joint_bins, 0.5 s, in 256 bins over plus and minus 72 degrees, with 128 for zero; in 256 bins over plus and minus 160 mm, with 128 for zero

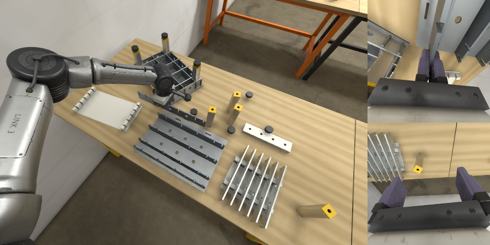R joints -32 127 15 101 119 -64 20, 480 -450 310, 0 0 -100, 0 -100 0, 94. L joints 93 39 -118 84 95 -64 -50, 582 266 114, 0 1 -100, -100 8 0, 5. Torso joints 372. Base. Head 23 60. Camera 221 26 704, 46 19 -87, 39 -92 0

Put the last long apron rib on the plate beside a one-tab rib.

128 128 128 128 128 128 128 255 125 108 131 124 127 127 142 0 128 128 128 128 128 128
